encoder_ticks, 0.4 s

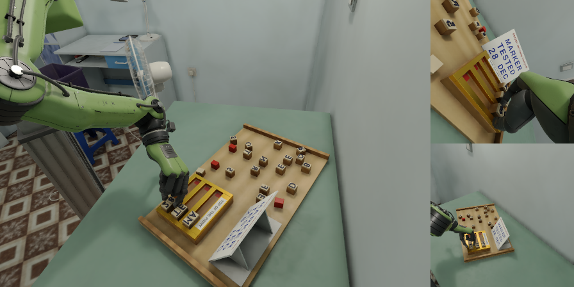R joints -49 56 114 -93 97, 120 -523 877, -44 -26 -86, 32 -94 12, 14, tips 16 27 124, 16 67 126, 7 45 63, -10 43 56. Torso joints 815. Base. Camera 46 -919 1361, 37 67 -64, 84 -54 -8
1487,2687,3349,987,3157,14,16,27,124,16,67,126,7,45,63,-10,43,56,815,0,0,2048

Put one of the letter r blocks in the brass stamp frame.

1485,2703,3384,947,3173,14,16,26,124,16,67,126,7,44,67,-10,42,59,815,0,0,2048
